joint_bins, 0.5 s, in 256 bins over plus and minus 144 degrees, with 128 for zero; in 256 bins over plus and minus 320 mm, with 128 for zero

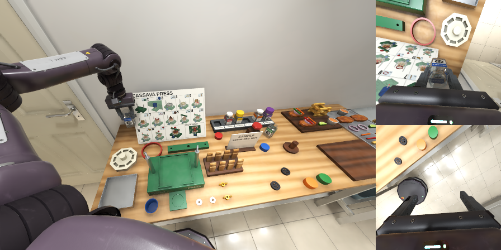R joints 6 130 -15 105 -72 37 103, 362 -506 269, 0 0 -100, 0 -100 0, 110. L joints 135 62 -140 81 -84 20 -45, 482 484 202, 0 1 -100, -56 83 0, 43. Torso joints 766. Base. Head 20 44. Camera 131 28 620, 67 25 -70, 34 -94 0

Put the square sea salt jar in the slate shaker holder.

128 128 128 128 128 128 128 255 125 123 136 140 129 129 146 89 128 128 128 128 128 128
